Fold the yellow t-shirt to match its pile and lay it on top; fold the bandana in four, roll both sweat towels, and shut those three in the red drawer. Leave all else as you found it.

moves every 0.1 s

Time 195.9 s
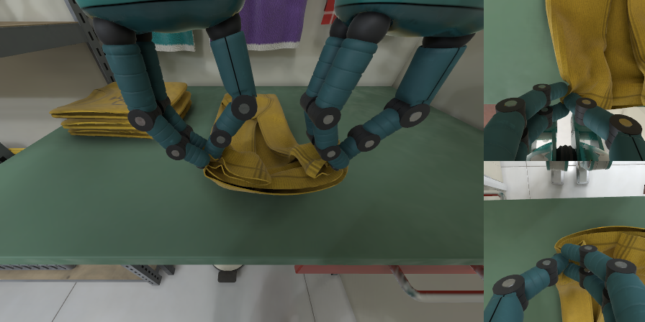C543 R526524283494600495400494498000t500496646i512505646m488505647e603457280 L493524282505600496600495502000t500508645i512495647m488499646e417453284 E500542

R501480508 L499481508
R500481507499500501500 L499481508
R500480507e502487497 L500480507500500499500
R500480507 L500480507
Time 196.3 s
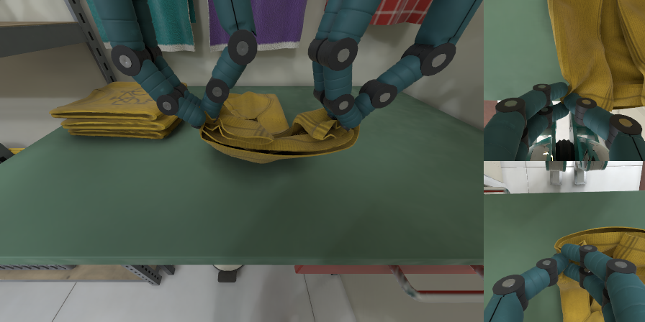C543 R527515286493600495400493498000t500496646i512505646m488505647e604452279 L493515285507600496600493502000t500508645i512495647m488499646e415448282 E500542

R500480507500500501500 L500480507499500499500
R500481507 L499480507
R500481507 L500480507e499487497
R500480507 L500480507
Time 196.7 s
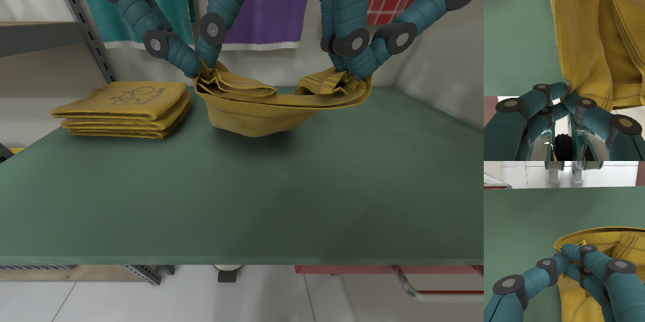C543 R526506289492600494400492498000t500496646i512505646m488505647e604448278 L493506288508600495600492502000t500508645i512495647m488499646e414444281 E500542

R501480506 L500480506
R500479506 L500480506500500499500
R500480506500500501500 L500479506
R500482506 L499481506
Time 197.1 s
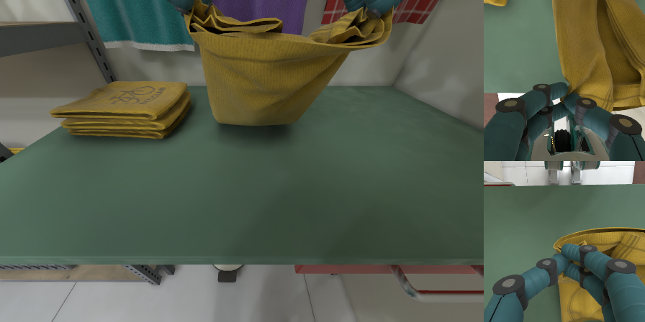C543 R526497292491599495400491498000t500496646i512505646m488505647e604444277 L492497291509599495600492503000t500508645i512495647m488499646e414440280 E500542

R500489504 L500489503
R499496501 L500497501
hold
R500500500 L500500500
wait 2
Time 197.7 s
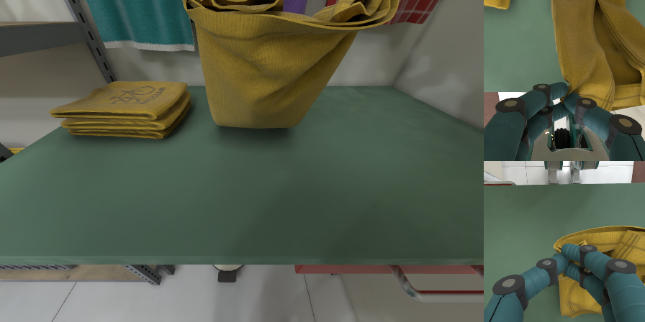C543 R526495293491599495400491498000t500496646i512505646m488505647e603443277 L492495291508600495600492502000t500508645i512495647m488499646e414438280 E500542

hold
hold
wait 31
R500492501 L500492501
R500485501 L500484501
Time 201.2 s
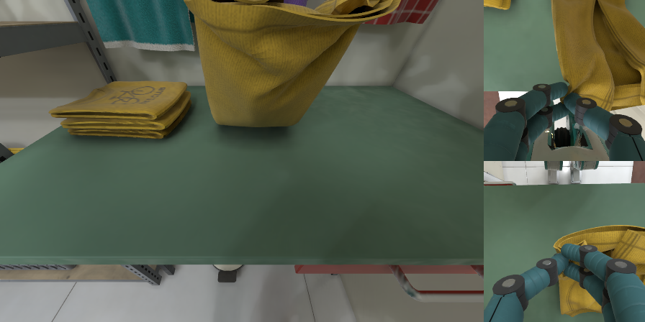C543 R526493293491599495400491498000t500496646i512505646m488505647e603442277 L492493292509599495600492502000t500508645i512495647m488499646e415438279 E500542

R500481501 L500481501
R500482501e498488497 L500482501
R500482502 L500481502
R500481502 L500481502
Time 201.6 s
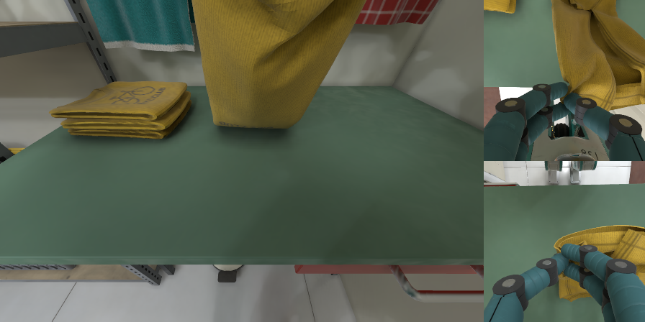C543 R526485294491599495400491498000t500496646i512505646m488505647e602438276 L492485292509600495600492502000t500508645i512495647m488499646e415434278 E500542

R500482501 L500482501
R500483501 L500483501
R500490501 L500490501
hold
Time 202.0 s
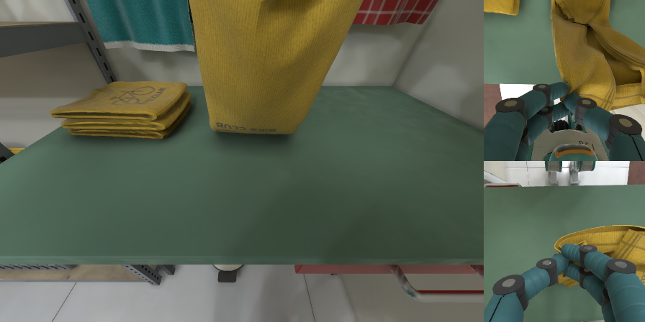C543 R526479294491599494400491498000t500496646i512505646m488505647e601435275 L492479293509599495600491503000t500508645i512495647m488499646e416432278 E500542

R500500500 L500500500
hold
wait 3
L499500500
hold
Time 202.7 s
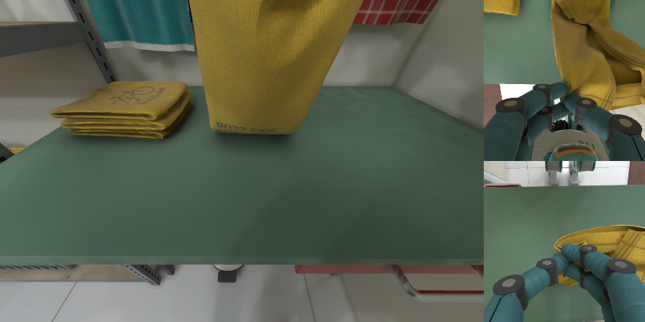C543 R526479294491599494400491498000t500496646i512505646m488505647e601435275 L492479293509600495600492503000t500508645i512495647m488499646e416431277 E500542

hold
hold
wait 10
R500509503 L500509503
R500517507 L500517507
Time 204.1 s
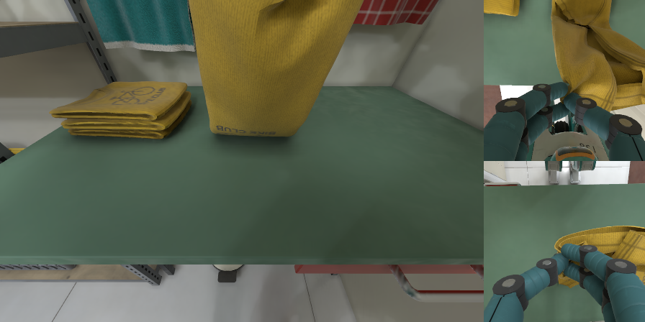C542 R526482295491599494400491498000t500496646i512505646m488505647e601436276 L492481294508600495600492502000t500508645i512495647m488499646e416432278 E500542

R500520510 L500521510
R500519512 L500519512
R500518513 L500518512
R499518513 L500518513e502507503
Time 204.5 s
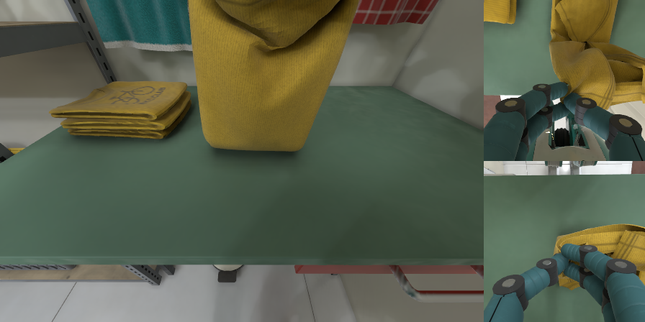C543 R526490300491599494400491498000t500496646i512505646m488505647e601441278 L492490299508599495600492502000t500508645i512495647m488499646e416437280 E500542

R499517514499500500500 L500518514499500500500
R500516515 L500517515
R500515517499500499500 L500516517499500500500
R500515517499500499500 L500514517499500500500
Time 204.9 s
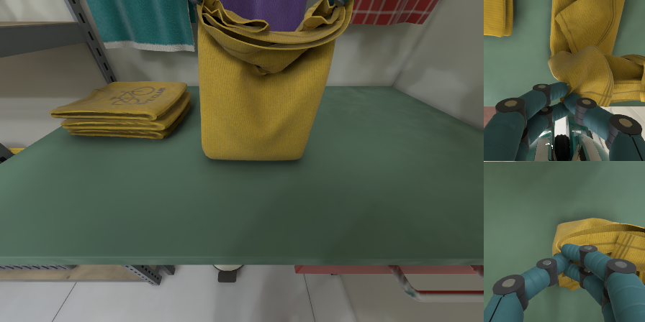C543 R526497307492599492400492498000t500496646i512505646m488505647e599445280 L492497306508599493600492503000t500508645i512495647m488499646e418441282 E500542

R500515517 L499515517499500501500
R499514517499500500500 L500515517499501501500
R499514517e492505505 L500514516
R500514517499500499500 L500514517499500500500
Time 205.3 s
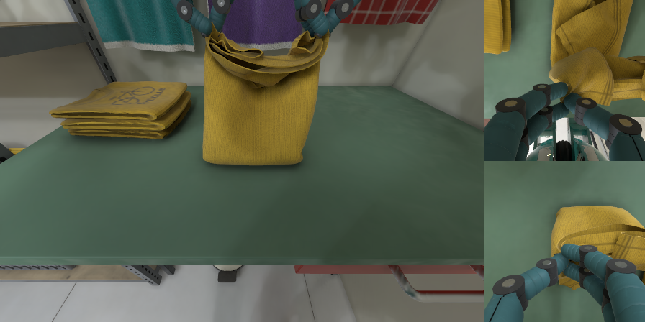C543 R526504314493599491400493499000t500496646i512505646m488505647e595449283 L492503313507599491600493502000t500508645i512495647m488499646e421446284 E500542

R500514517499500499500 L500515517
R499515516499500500500 L500516516499500500500
R499515516499500500500 L500515516498500500500
R500515517498500500500 L500515516
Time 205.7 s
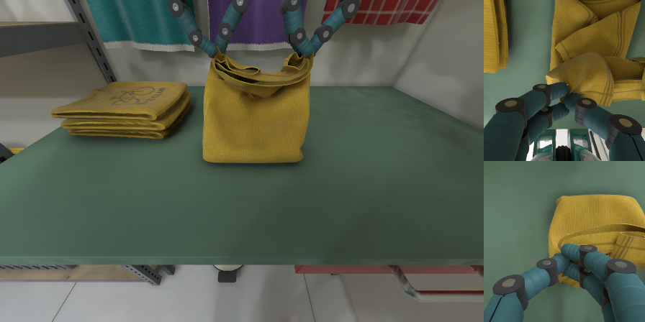C543 R526510322493599488400493499000t500496646i512505646m488505647e591453285 L492510320507599488600493502000t500508645i512495647m488499646e425450286 E500542

R500515517 L500516516499500500500
R499515516499500500500 L500516516498500500500
R499515516499500500500 L500515516
R500516516498500500500 L500516516499500500500
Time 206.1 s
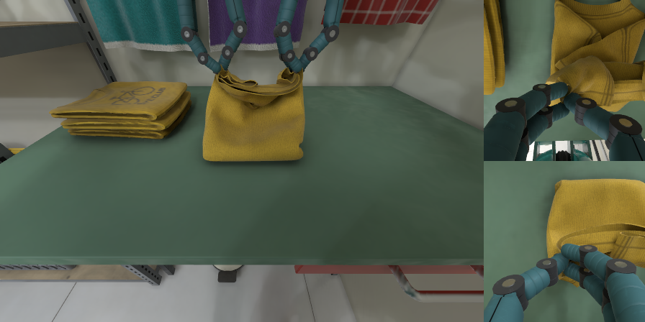C543 R526517329493599485400493499000t500496646i512505646m488505647e586457287 L492517327507599486600493502000t500508645i512495647m488499646e430455288 E500542

R500516516 L500516516499500500500
R499515516499500500500 L500516516498500500500
R499515517499500500500 L500515516
R499514515499500500500 L500515514499500500500
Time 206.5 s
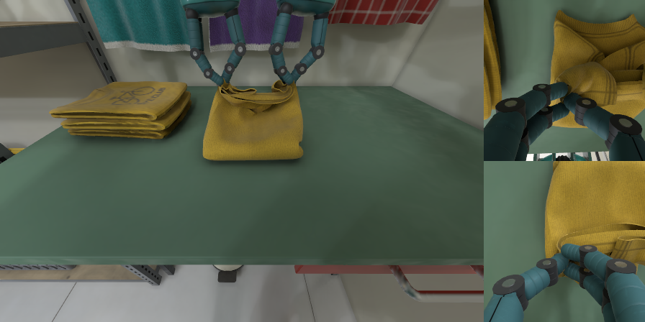C543 R525524336493598483400493499000t500496646i512505646m488505647e579462289 L491524335507598483600493502000t500508645i512495647m488499646e436460289 E500542

R500509509 L500509509
R500503503500500500500 L501503503500500500500
hold
hold
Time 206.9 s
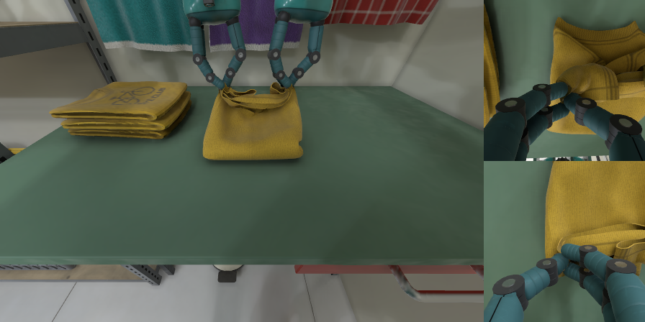C543 R525526337493598483400493499000t500496646i512505646m488505647e576463290 L492525336507598483600493502000t500508645i512495647m488499646e439462289 E500542

hold
hold
hold
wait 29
R500505504498500500500 L499505504498500500500
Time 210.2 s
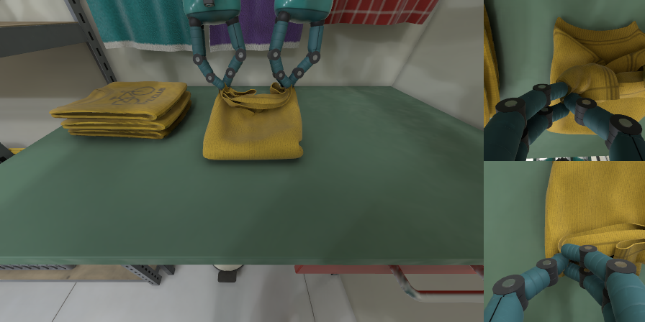C543 R525526338493598483400493499000t500496646i512505646m488505647e576463290 L492525336507598483600493502000t500508645i512495647m488499646e439462289 E500542

R500509507497500500500 L499509507497500501500
R500512508497500499500 L500512508496500501500
R501510509497499499500 L499512508497500501500
R501511508496499499500 L499512507497501501500
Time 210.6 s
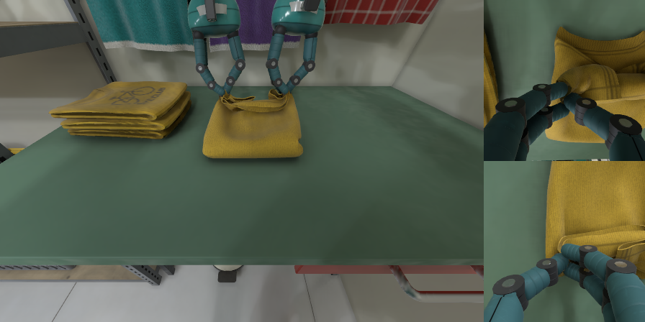C543 R526531341494597477400494499000t500496646i512505646m488505647e569467291 L491530340506597478600494503000t500508645i512496647m488499646e448466289 E500542

R501511508496500499500 L498512506496501501500
R501512507497500499500 L499513506497500501500
R501512507 L499512505498500501500
R501512508499500498500 L499507502
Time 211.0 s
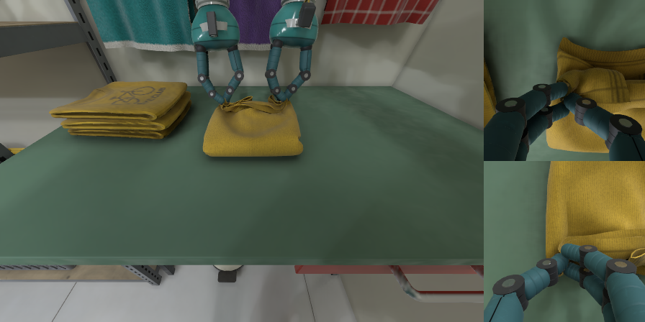C543 R526536344495596473400495499000t500496646i512505646m488505647e558470291 L491535342505596473600495502000t500508645i512496647m488499646e464471287 E500542

R501511506
R500506502 L498500500
Re488502498
R501500501
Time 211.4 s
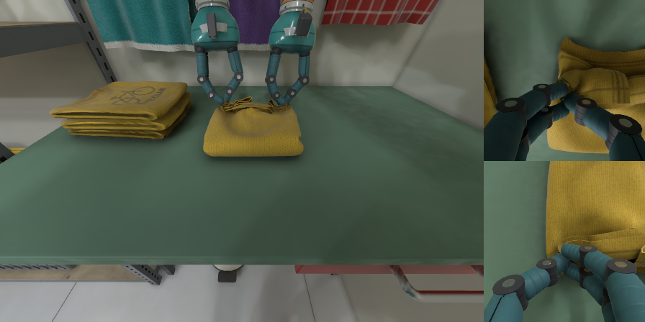C543 R527538345497596472400496499000t500496646i512505646m488505647e548473289 L490535342505596474600495502000t500508645i512496647m488499646e466472286 E500542

hold
hold
hold
Rt500522487m500482490 Li500519490m500513493
Rt500512492i500493495m500490494 Lt500487493i500510494m500505496
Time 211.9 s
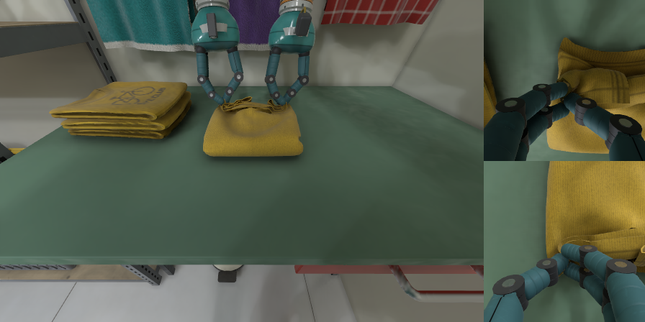C543 R527538345497596473400496499000t500496646i512505646m488505647e547473289 L490535342505596474600496502000t500508645i512495647m488499646e466472286 E500542

Rt500493498i500508499m500506498 Lt500504498i500493498m500489500
Rt500482500i500518501m500517499 Lt500516500i500484499m500479501
Rt500478501i500520502m500519500 Lt500519501i500481500m500479501
Lm500485501
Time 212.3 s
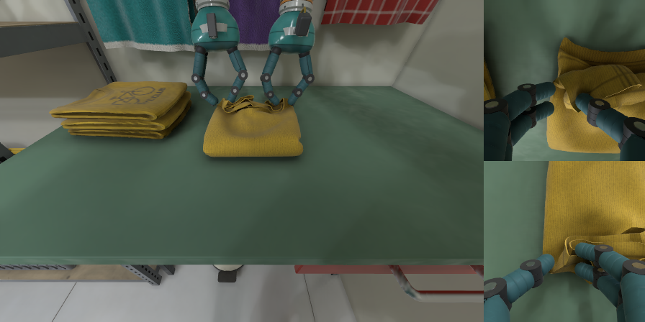C543 R527538345497596473400496499027t500478645i512522647m488521646e547473289 L490535342505596474600495502026t500523645i512480646m488479646e466472286 E500542

Rt500493500i500506500m500507500 Lt500505500
Ri500501500m500502500 Lt500501500m500498500
hold
hold
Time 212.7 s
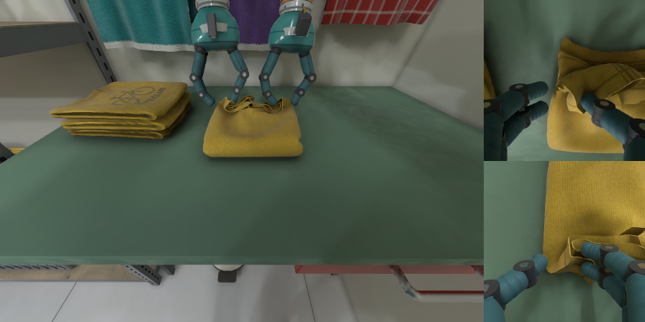C543 R527538345497596473400496499034t500474645i512525647m488525646e547473289 L490535342505596474600495502033t500526645i512475647m488476646e466472286 E500542

hold
hold
Li500501500
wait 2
R500500504502500500500 L500499504502500500500e496498502
R501499508504500500500 L499498509504500500500e489496504
R502497509506500500500 L498497511506500500500e477493507
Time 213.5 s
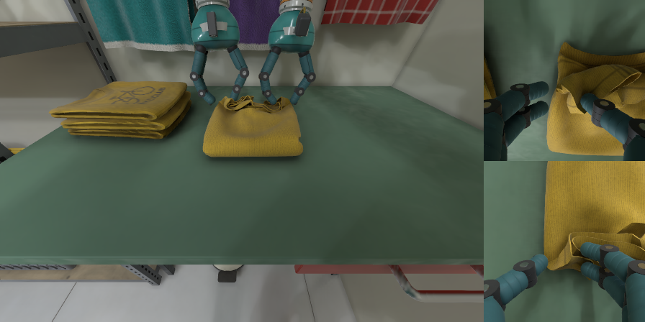C543 R527538347497597475400496499034t500474645i512525647m488525646e549472290 L490534344505597476600495502033t500526645i512476647m488476646e464471287 E500542

R502495507507500500500 L498495508507499500500e467490507
R502492504506500500500 L499491505507499500500e468488505
R501491502505500500500 L499490502506500500500
R500492501505500500500 L499492501505500500500
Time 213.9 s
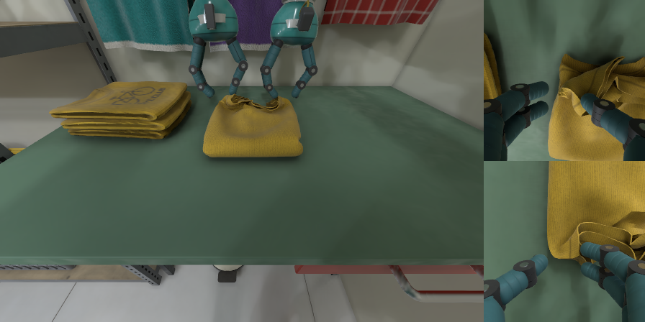C542 R527535349497599485400497499034t500474645i512525647m488525646e560469291 L489532346504599486600496502033t500526645i512476647m488476646e452467289 E500542

R500490501504500501500 L500490502504500500500
R500489501503500501500e513489500 L500489502503500500500
R501490500503500500500e511489500 L500490501503500500500
R501490500503500500500 L499490500503500499500
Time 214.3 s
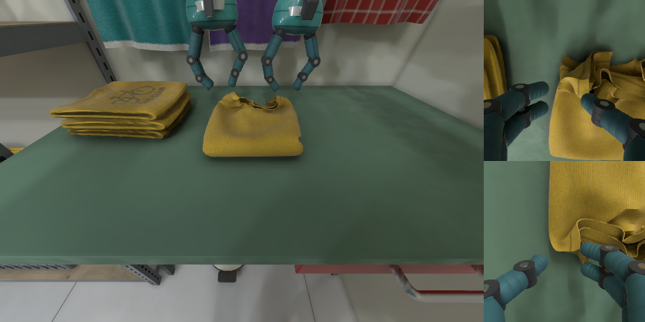C543 R528530350497599490400497498034t500474645i512525647m488525646e567465291 L489527347504600491600496502033t500526645i512476647m488476646e446463290 E500542

R500490500503500500500 L499490500503500500500
R500495500 L500494500502500500500
hold
hold
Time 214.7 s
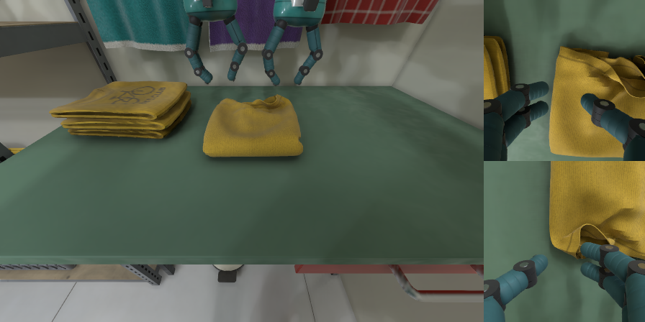C543 R528528350497600493400497498034t500474645i512525647m488525646e569463291 L489525347505600494600496502033t500526645i512476647m488476646e443461290 E500542

hold
hold
hold
hold
hold
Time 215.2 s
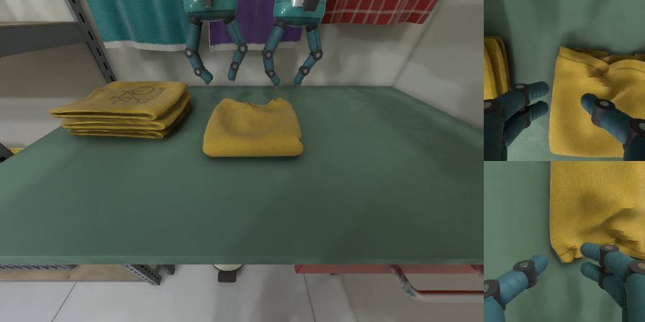C543 R528528350497600493400497498034t500474645i512525647m488525646e569463291 L489525347505600494600495502033t500526645i512476647m488476646e443461290 E500542

R500504498501500500500t500497501i500503500m500503501 L501505500t500503500i500497500m500497500
R499507496502500501500 L502511501501500500500i500496500
R500509496502500501500t500498500 L502513501502500500500i500497500
R499509496502500501500m500501500 L502512501502500500500
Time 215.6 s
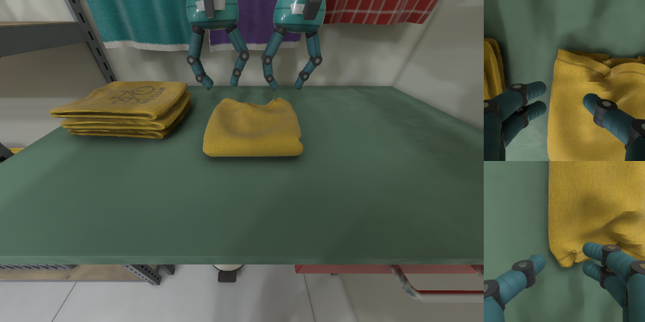C543 R527530349496600495400496498039t500472646i512527647m488527647e572464291 L490528347505600496600496502039t500529645i512473647m488473646e444463290 E500542

R499509496 L501512501502500500500
R499510495502500500500 L502513500502500500500
R499510496503500501500 L502513501502500499500
R500510497502500501500 L501513500502500499500
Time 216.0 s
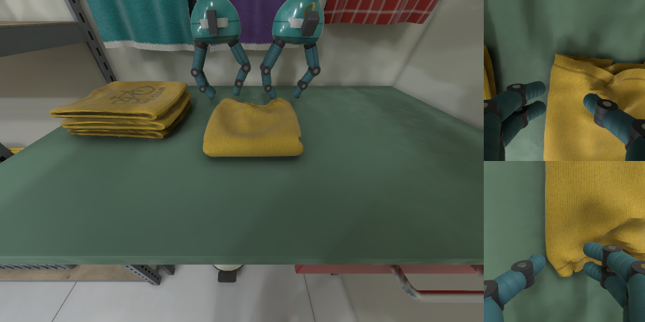C543 R527535347495600498400495498039t500471645i512528647m488528647e576466290 L491534348505600499600495502039t500529645i512473647m488473646e443465290 E500542

R500511498 L501513500
R500512499501500500500 L500512501
R499512500 L501512501
R499512500 L500512500
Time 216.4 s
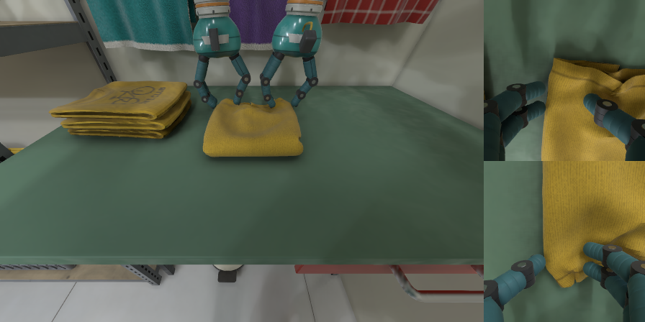C543 R527540346495600500400495498039t500471645i512528647m488528647e577469290 L491539348505600500600495502039t500529645i512473647m488473646e444468289 E500542

R499513499 L500512500
R500512500 L500511500
R500507500 L501506500
L500503500
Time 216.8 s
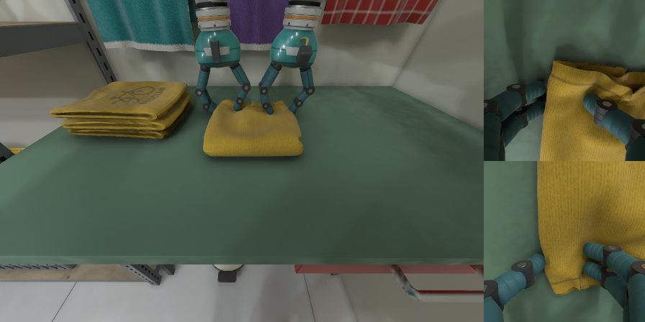C542 R527544346495600500400495498039t500471645i512527646m488527647e576471290 L491543348506600500600494501039t500528645i512473647m488473646e444471289 E500542

hold
Rm500501500
Rt500504500i500497500m500496500 Lt500497500i500504500m500504500
R499503500t500505500i500496500m500495500 L502503501t500496500
R497503501t500505500m500495500 L504503501i500504500m500504500
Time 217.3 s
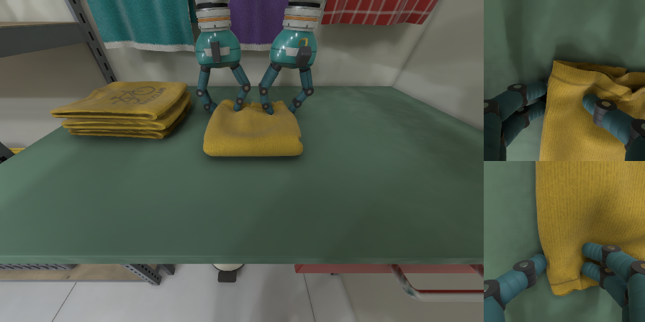C542 R526544346494600500400494498034t500474645i512525646m488525647e576471290 L492543348506600500600494501035t500527645i512475646m488475646e445471290 E500542

R497503501t500505500i500496501m500495500 L504503500t500496500i500504500m500504500
R497502500t500505500i500497501m500495500 L504503500i500504500m500504500
R497502500t500505500i500497501m500496500 L504503500500500501500t500497501i500504500m500504500
R496503500t500505500i500497501m500496500 L505503500t500498501i500504500m500504500
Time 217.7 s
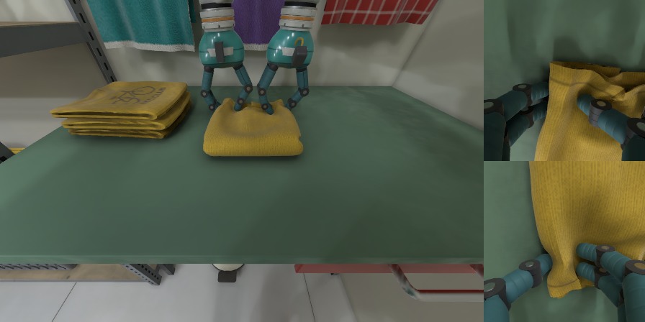C542 R524544346494600500400494498022t500480645i512520646m488519646e575471290 L493543348506600500600494502025t500521644i512479646m488479646e446471290 E500542

R496503501t500505500i500497501m500496500 L505503500t500498501i500504500m500504500
R496503501t500505500i500497501m500496501 L504503500t500498501i500504500m500504500
Rt500505500i500497501m500497501 Lt500499501i500504500m500505500
Rt500505500i500497501m500496501 Lt500499501i500504500m500505500
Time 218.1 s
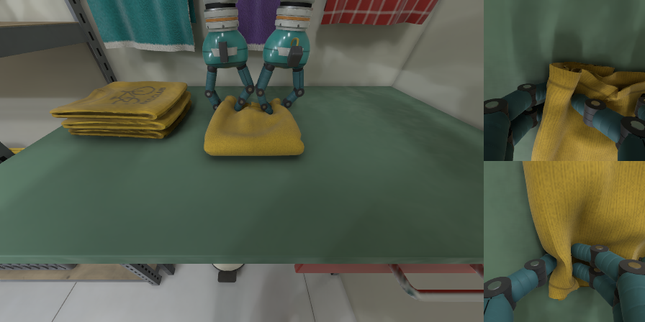C542 R523544346494600500400494498012t500485646i512514646m488514646e573472290 L495543348506600500600494502015t500516644i512483646m488483647e448471290 E500542

R500503500t500506500i500497501m500495500 Lt500499502i500504501m500505500
Rt500506500i500496501m500495500 Lt500498502i500504501m500506500
Rt500502499i500496500m500494499 Lt500498501i500505500m500506499
Ri500495500m500494500 Lt500501500i500506499m500507499
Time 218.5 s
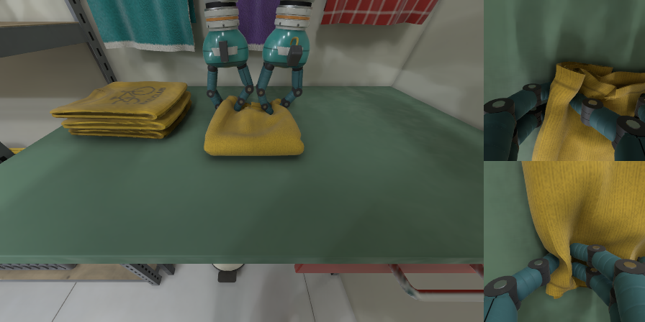C542 R523544346494600500400494498008t500487647i512513647m488512647e573471291 L495543348506600500600494502010t500514645i512487647m488487647e448471290 E500542

Ri500499500m500493500 L500504501i500507499m500507499
Rm500496499 Lm500507499
Rt500511496i500494498m500493497 Lt500501501i500506500m500507499
Rt500519492i500487495m500487494 Lt500502501i500506500m500507499
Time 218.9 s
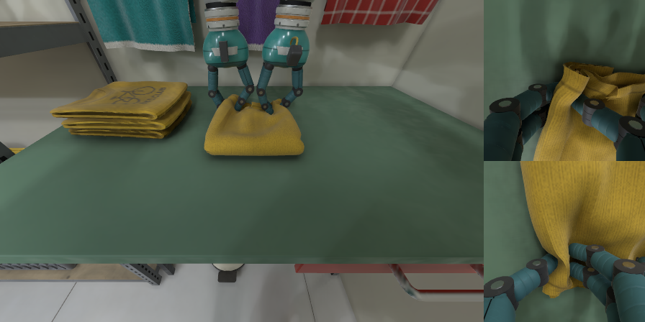C542 R523543346494600500400494498007t500487646i512511647m488509647e573471291 L495543348506600500600494502006t500515645i512492647m488491648e448471290 E500542

Rt500525487i500482492m500482491 Li500506499m500507499
Li500507499m500508499
Lt500493498i500507496m500508496
Lt500484494i500513493m500514493
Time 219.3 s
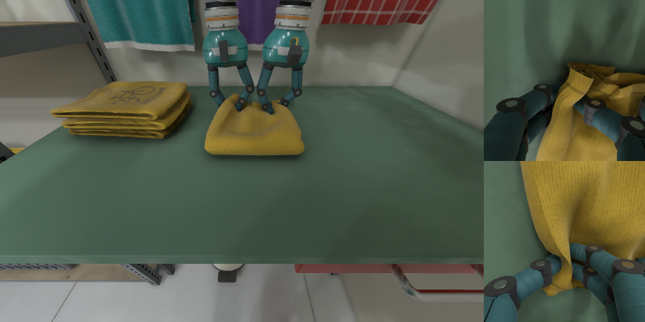C542 R523544346494600500400494498002t500491645i512510646m488508647e573471291 L495543348505600500600495502004t500517645i512496647m488495648e448471290 E500542

Rt500520489 Lt500477489i500518489m500519489
Li500518491m500518490
hold
hold
R502499500e501495500 L500499499t500479490
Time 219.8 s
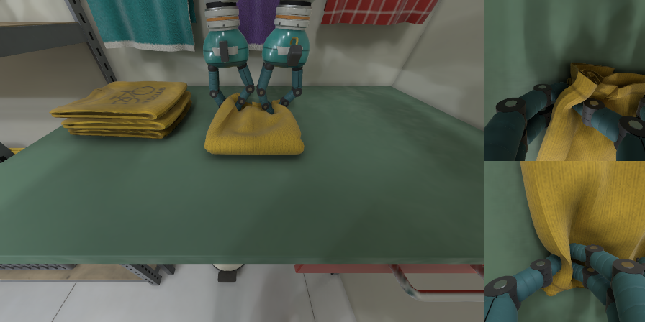C542 R523543346494600500400494498002t500491645i512510646m488508647e573471290 L495543348505600500600495501002t500515644i512496647m488496647e448471289 E500542

R502494499 L499494498
R502491498 L499491498
R501489497 L499489498i500518490
R500489497 L500489497
